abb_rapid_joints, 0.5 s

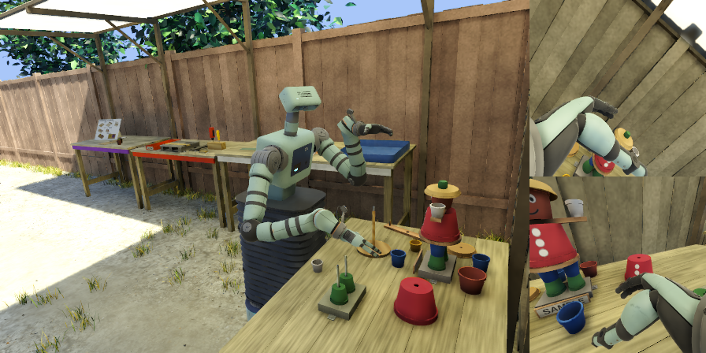R joints 13 42 -4 114 40 -57 100, 556 -296 98, 49 60 -64, 77 -63 0, 69, tips 13 -2 104, 18 79 105, 3 80 105. L joints 65 0 -16 131 38 -117 147, 495 -30 470, 48 -87 -9, -87 -48 5, 81, tips 13 10 103, 18 -89 104, 3 -90 105. Torso joints 183. Base. Camera 922 -1418 728, -56 78 -28, 82 56 -8
T_ROB_R: MoveAbsJ [13.3,42.0,-4.2,113.5,39.7,-57.4,100.2], vmax, fine, tool0;
T_ROB_R: g_MoveTo 68.6;
T_ROB_R: Set_thumb [13.1,-1.6,104.5];
T_ROB_R: Set_index [18.0,79.4,105.3];
T_ROB_R: Set_middle [3.2,79.8,105.1];
T_ROB_L: MoveAbsJ [65.2,0.3,-15.6,130.7,37.8,-117.0,147.0], vmax, fine, tool0;
T_ROB_L: g_MoveTo 80.6;
T_ROB_L: Set_thumb [12.7,10.3,103.3];
T_ROB_L: Set_index [17.8,-89.0,104.3];
T_ROB_L: Set_middle [3.4,-89.5,105.2];
Set_torso [183.4];
Set_base [0.0,0.0,0.0];

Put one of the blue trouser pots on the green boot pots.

T_ROB_R: MoveAbsJ [23.2,32.6,-9.6,105.3,31.7,-59.3,101.6], vmax, fine, tool0;
T_ROB_R: g_MoveTo 68.1;
T_ROB_R: Set_index [18.0,79.5,105.2];
T_ROB_R: Set_middle [3.3,79.9,105.7];
T_ROB_L: MoveAbsJ [65.2,0.2,-15.7,130.8,37.8,-117.1,147.0], vmax, fine, tool0;
